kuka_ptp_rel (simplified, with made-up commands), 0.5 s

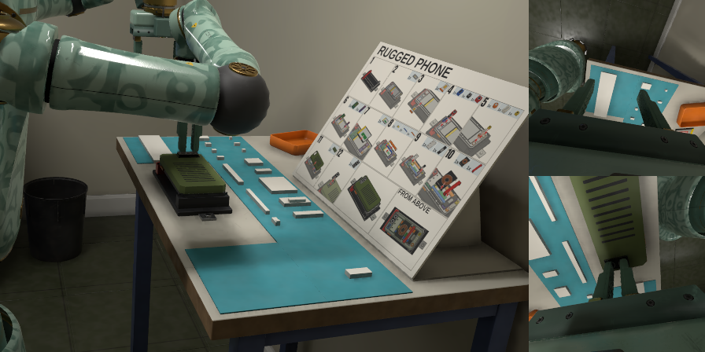R joints 98 9 -78 103 -142 128 137, 445 22 64, 0 0 -100, -100 -1 0, 12. L joints 106 65 -70 124 151 -135 22, 436 289 142, 0 0 -100, 100 2 0, 69. Torso joints 181. Base. Camera 167 -1055 403, 35 88 -33, 94 -34 10

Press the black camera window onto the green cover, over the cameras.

R: PTP_REL {A1 -0.79, A2 0.03, A3 -0.46, A4 -0.17, A5 -0.46, A6 -0.69, A7 0.13}
R: GRIP(0.0)
